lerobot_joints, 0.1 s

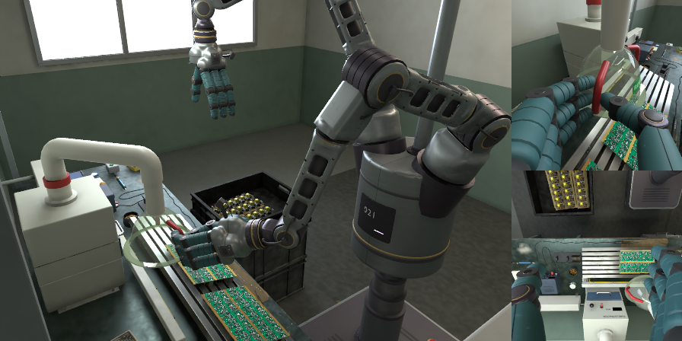R joints 25 7 -10 97 -17 65 -119, 482 -621 1305, 0 0 -100, 0 100 0, 202, tips 0 -119 232, 37 116 235, 0 116 235, -37 116 235. L joints -12 65 -9 105 -48 -53 91, 794 -201 1025, 55 -76 -35, -81 -58 0, 9, tips 0 19 230, 37 -14 232, 0 -18 234, -37 -19 234. Torso joints 239. Camera 1162 730 1749, -50 -75 -44, -83 55 1
{"right_j1.pos": 25.1, "right_j2.pos": 7.0, "right_j3.pos": -9.8, "right_j4.pos": 97.3, "right_j5.pos": -16.7, "right_j6.pos": 64.9, "right_j7.pos": -119.1, "right_grip.pos": 100, "right_thumb_x.pos": 0.0, "right_thumb_y.pos": -119.0, "right_thumb_z.pos": 232.1, "right_index_x.pos": 36.8, "right_index_y.pos": 116.3, "right_index_z.pos": 234.7, "right_middle_x.pos": 0.0, "right_middle_y.pos": 116.3, "right_middle_z.pos": 234.7, "right_ring_x.pos": -36.8, "right_ring_y.pos": 116.3, "right_ring_z.pos": 234.7, "left_j1.pos": -11.8, "left_j2.pos": 65.4, "left_j3.pos": -8.8, "left_j4.pos": 105.0, "left_j5.pos": -47.9, "left_j6.pos": -52.5, "left_j7.pos": 90.9, "left_grip.pos": 5, "left_thumb_x.pos": 0.0, "left_thumb_y.pos": 19.4, "left_thumb_z.pos": 230.1, "left_index_x.pos": 36.8, "left_index_y.pos": -14.3, "left_index_z.pos": 232.4, "left_middle_x.pos": 0.0, "left_middle_y.pos": -18.1, "left_middle_z.pos": 233.6, "left_ring_x.pos": -36.8, "left_ring_y.pos": -19.1, "left_ring_z.pos": 234.0, "t1.pos": 239.1}

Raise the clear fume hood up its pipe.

{"right_j1.pos": 25.1, "right_j2.pos": 7.0, "right_j3.pos": -9.8, "right_j4.pos": 97.4, "right_j5.pos": -16.7, "right_j6.pos": 64.9, "right_j7.pos": -119.1, "right_grip.pos": 100, "right_thumb_x.pos": 0.0, "right_thumb_y.pos": -119.0, "right_thumb_z.pos": 232.1, "right_index_x.pos": 36.8, "right_index_y.pos": 116.3, "right_index_z.pos": 234.7, "right_middle_x.pos": 0.0, "right_middle_y.pos": 116.3, "right_middle_z.pos": 234.7, "right_ring_x.pos": -36.8, "right_ring_y.pos": 116.3, "right_ring_z.pos": 234.7, "left_j1.pos": -11.7, "left_j2.pos": 65.2, "left_j3.pos": -8.7, "left_j4.pos": 105.1, "left_j5.pos": -48.1, "left_j6.pos": -52.5, "left_j7.pos": 91.3, "left_grip.pos": 0, "left_thumb_x.pos": 0.0, "left_thumb_y.pos": 0.6, "left_thumb_z.pos": 222.1, "left_index_x.pos": 36.9, "left_index_y.pos": -8.6, "left_index_z.pos": 230.3, "left_middle_x.pos": 0.0, "left_middle_y.pos": -7.2, "left_middle_z.pos": 229.6, "left_ring_x.pos": -36.9, "left_ring_y.pos": -7.2, "left_ring_z.pos": 230.0, "t1.pos": 239.1}
